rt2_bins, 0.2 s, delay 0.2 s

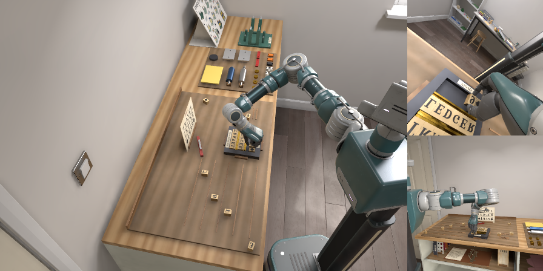R 292 -399 910, 1 1 -100, -95 32 -1, 13, tips 16 27 125, 15 65 125, 6 44 66, -10 42 59, -21 41 54. Base. Camera 623 488 2030, -8 -65 -75, -99 14 -2

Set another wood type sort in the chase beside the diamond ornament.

0 128 128 128 128 128 128 255 127 125 128 127 131 129 128 128 128 128 128 128 128 128 128 128 128 128
